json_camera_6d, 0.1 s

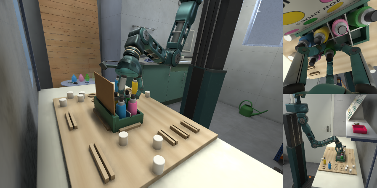R -57 18 512, -11 95 29, 31 -25 92, 27, tips 0 -22 152, 19 11 152, -19 11 152. Base. Camera 1158, 8 -93 -35
{"arm": {"position": [-0.057, 0.018, 0.512], "rotation": [-0.944, -0.189, 0.271, 0.312, -0.247, 0.917], "gripper": 0.027, "thumb": [0.000, -0.022, 0.152], "index": [0.019, 0.011, 0.152], "middle": [-0.019, 0.011, 0.152]}, "base": [0.000, 0.000, 0.000]}

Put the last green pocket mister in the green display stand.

{"arm": {"position": [-0.057, 0.019, 0.512], "rotation": [-0.944, -0.189, 0.271, 0.312, -0.247, 0.917], "gripper": 0.029, "thumb": [0.000, -0.023, 0.152], "index": [0.020, 0.011, 0.152], "middle": [-0.020, 0.011, 0.152]}, "base": [0.000, 0.000, 0.000]}
